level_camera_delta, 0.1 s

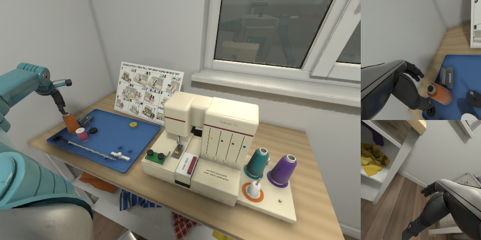R 440 660 -142, 0 100 0, 68 0 74, 96, tips 15 -12 123, 21 106 124, 4 106 125. L -554 386 607, 0 100 0, 60 0 -80, 59, tips 15 -10 124, 24 -84 125, 6 -84 125. Base. Head 43 37. Camera 1338, 0 60 80, 100 0 0

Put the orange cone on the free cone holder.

R500500500 L502528503501501500501t500500500i500500500m500500500 B500500500
